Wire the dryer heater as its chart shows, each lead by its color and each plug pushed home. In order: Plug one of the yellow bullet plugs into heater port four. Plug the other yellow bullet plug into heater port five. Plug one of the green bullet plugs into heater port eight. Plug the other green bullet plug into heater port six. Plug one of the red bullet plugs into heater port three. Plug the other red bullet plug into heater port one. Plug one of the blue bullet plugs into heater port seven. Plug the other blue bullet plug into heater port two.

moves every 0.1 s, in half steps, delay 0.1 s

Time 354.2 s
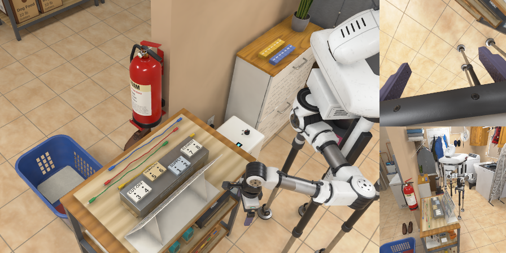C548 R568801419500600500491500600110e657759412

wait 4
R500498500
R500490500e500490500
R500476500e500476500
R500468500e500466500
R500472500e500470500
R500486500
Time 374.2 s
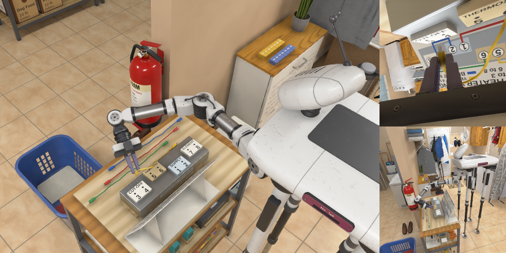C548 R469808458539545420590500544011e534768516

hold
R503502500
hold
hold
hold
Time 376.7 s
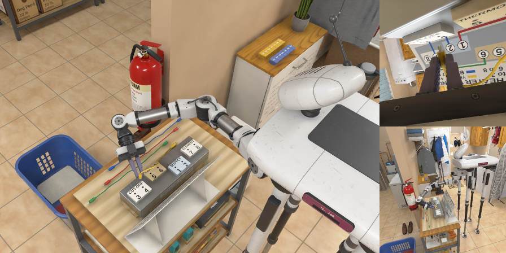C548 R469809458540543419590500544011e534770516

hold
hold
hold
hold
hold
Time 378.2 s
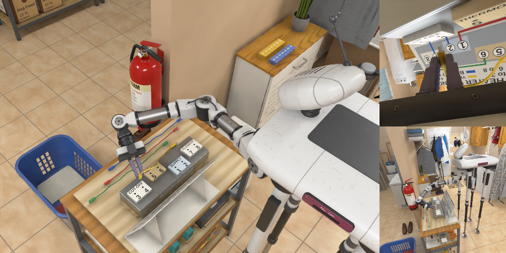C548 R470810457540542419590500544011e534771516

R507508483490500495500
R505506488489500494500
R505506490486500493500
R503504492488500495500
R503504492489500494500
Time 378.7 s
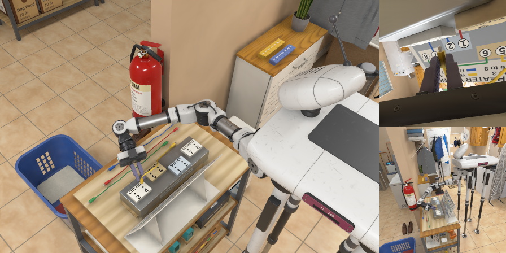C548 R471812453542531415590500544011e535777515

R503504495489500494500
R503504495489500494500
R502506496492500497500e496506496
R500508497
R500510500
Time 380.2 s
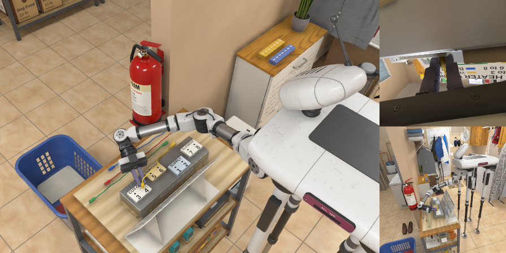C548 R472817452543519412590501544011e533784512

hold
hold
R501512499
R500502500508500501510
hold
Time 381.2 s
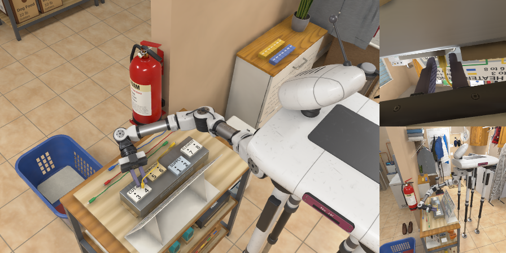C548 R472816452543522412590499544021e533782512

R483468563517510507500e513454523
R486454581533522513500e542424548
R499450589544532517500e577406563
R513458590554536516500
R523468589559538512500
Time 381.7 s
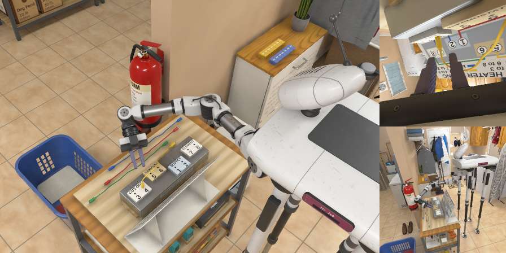C548 R469806472523549416596499526021e548762524

R531476587560540508500
R537486585562540504500e598386517
R542496583562540498500e584382501
R543508579563540493500
R548518575564540488500e548420485
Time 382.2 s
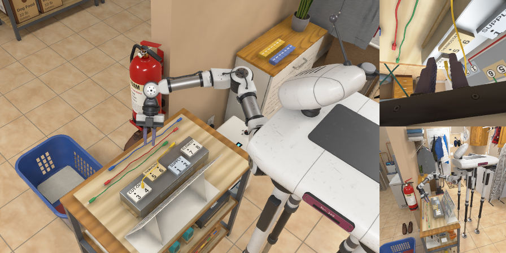C548 R479802496495589455599499488021e572732528

R550530568562540483500e529468493
R548540564561542478500e507502502
R545552557560542474500e472502498
R543564545556540469500e442506495
R538572531549536468500e425526497
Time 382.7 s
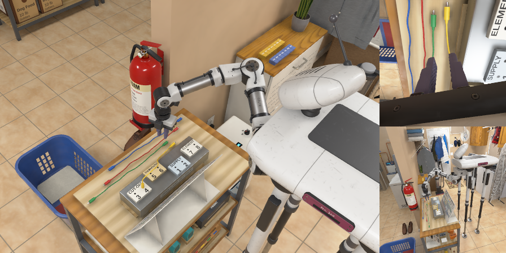C548 R492812513507599511587500451021e570728527

R531574520540530470500
R521562511524518482500
R512542505
R507520502
R503506500
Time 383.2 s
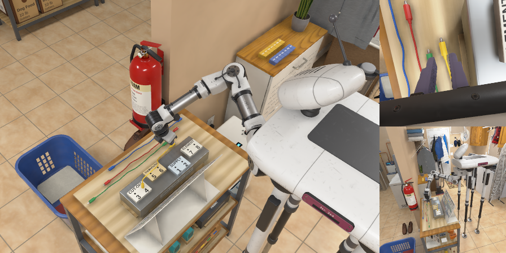C548 R499827518526591531576500435021e560735526

hold
hold
hold
hold
hold
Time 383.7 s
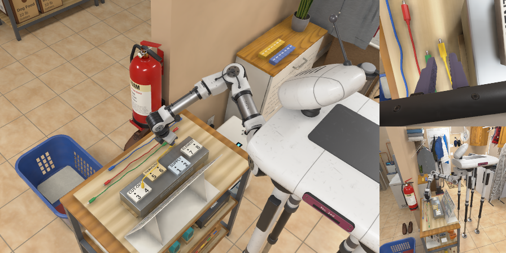C548 R499828518526591531576500436021e560735526

hold
R501508504
R504518507500498500500
R508526509
R508530509500498500500
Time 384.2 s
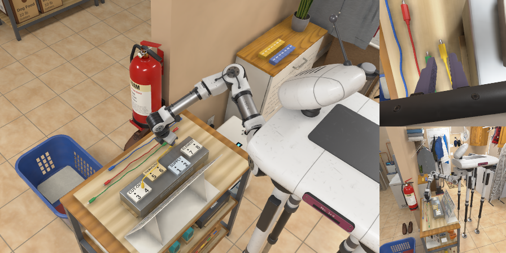C548 R499830519526591531577500436021e560737527

R508528509
R507524507e497506500
R505516506e500502500
R503508503500500500479
R501504501
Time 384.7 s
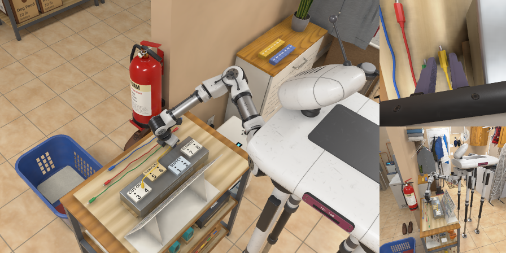C548 R501836521526591531577500437021e560740527

hold
hold
hold
hold
R500496500
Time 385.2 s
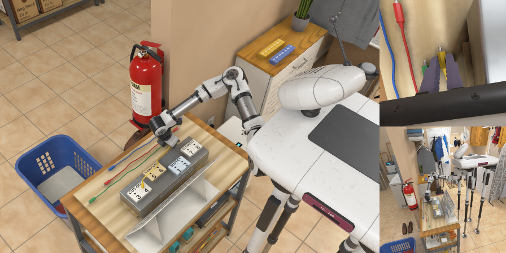C548 R501837521526591531577500437012e560740527

R499478499
R495456494497496503500
R486432481482484513500
R475416469467470523500e573464505
R466420455454460527500e579486508
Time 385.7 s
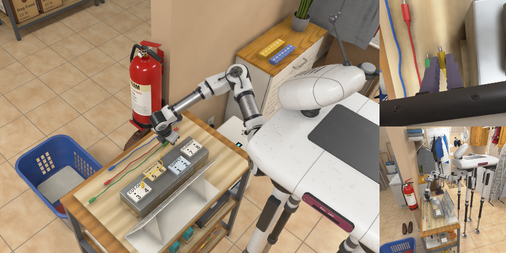C548 R499825518518595525583500444012e570733528

R461432444447456528500e565520510
R457448436443454523500
R456460432441454518500
R458470428438452512500
R459478427437452507500
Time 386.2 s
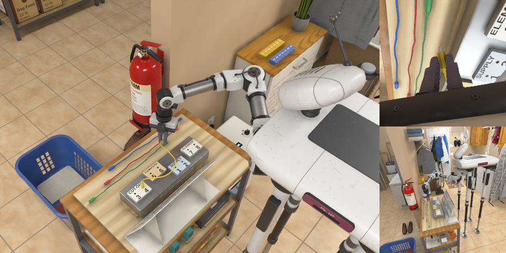C548 R488810501497597477599499483012e577747531

R462486424436454503500e436580497
R467492423436454497500
R472496426438452490500
R479502428441452485500
R487512434446456481500
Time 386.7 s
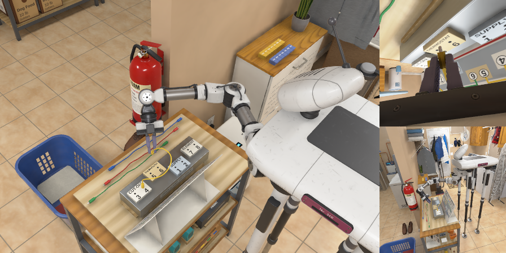C548 R479807481521568429596499528012e554768526

R495516443453462480500e410556449
R503518458471474485500
R506518473488488495500
R505512488
R502504496500500500500
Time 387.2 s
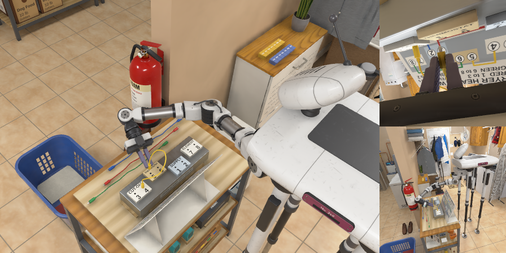C548 R478811469547541422586500551012e541778518

R500500500
hold
hold
hold
hold
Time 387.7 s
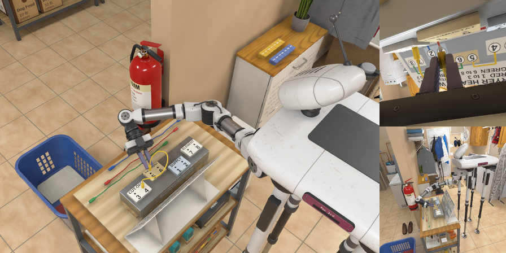C548 R478811469547541422586500551012e541778518

hold
hold
hold
R503504495
R505508490
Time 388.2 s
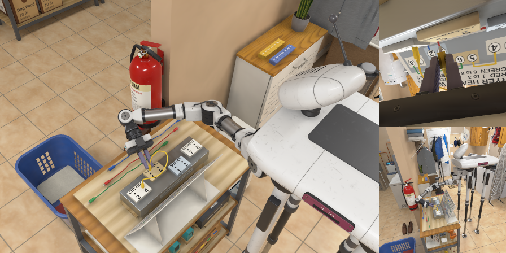C548 R479811469546541422586500551012e541778518

R503510492
R500512497
R500512500
R500512500
R500514500
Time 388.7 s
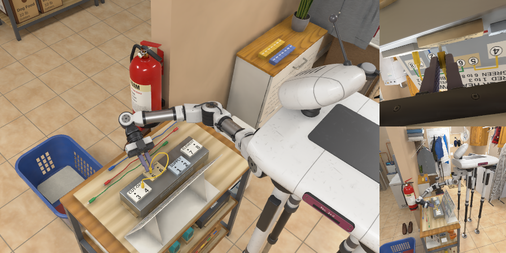C548 R479814468546541422586500551012e541780518

R501520499
R501526499
R501530499
R500524497
hold
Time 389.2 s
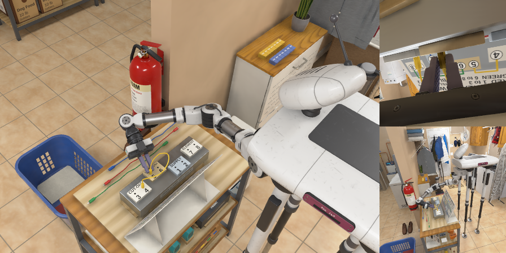C548 R479817468547540421586501551012e541782517

hold
hold
R501512499
R501502499504500502510
R501500499503500500500
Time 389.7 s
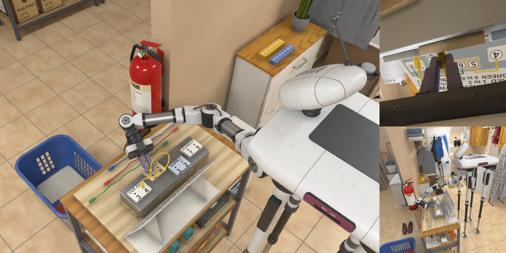C548 R479817468547540421586501551012e541782517

hold
hold
R497498503e496492501
R489492518e489484499
R481484538504502502500e489480499
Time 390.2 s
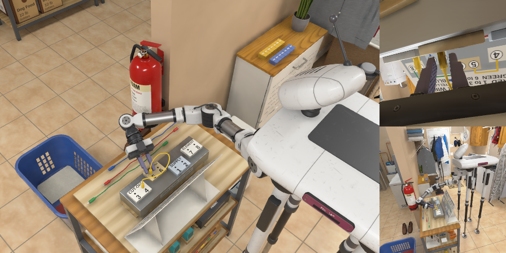C548 R479816468547541422586500551022e540780517

R476466564518516508500e512456519
R475450581532530515500e542432538
R486446587546540518500
R498454585556546518500
R508468581563550514500
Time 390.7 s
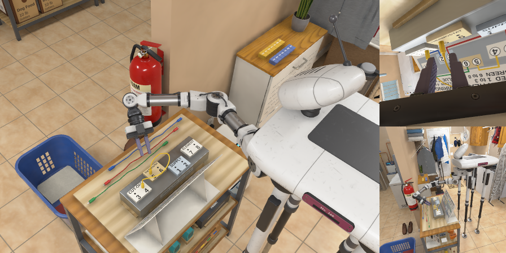C548 R474805488522566428596499529022e553762526

R515480577563552508500
R522494574565552501500
R524508570564552494500e557404501
R527524561564552488500e526404490
R531536556564552481500e495414483
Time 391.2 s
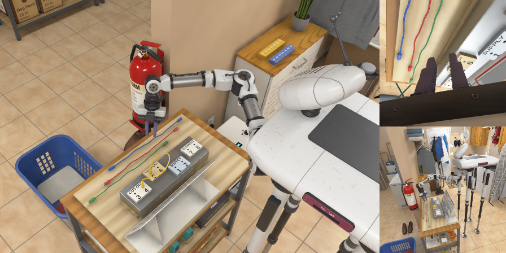C548 R479803508496597477598499479022e571738529

R531552547560552474500e459434478
R530566537557552471500
R528576526549546470500
R525578516539538471500
R519564510524522482500
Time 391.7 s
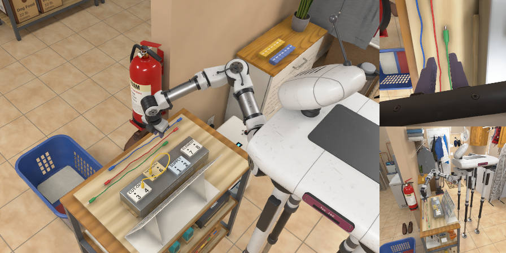C548 R487820519521595525578500437022e554731523

R512542505507508493500e479518497
R507520502
hold
hold
hold
